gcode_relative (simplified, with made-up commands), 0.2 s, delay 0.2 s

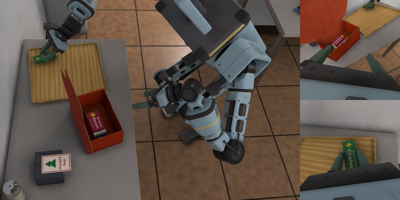R 731 -330 35, 71 -2 -70, -3 -100 0, 40. L 503 151 150, 64 -52 -57, -77 -48 -42, 110. Base. Camera 958 743 1221, -37 -44 -82, -85 51 11

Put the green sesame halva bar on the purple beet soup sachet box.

T1 G91 G1 X-8.1 Y29.7 Z19.5 A0.0 B0.0 C6.6 S36.1
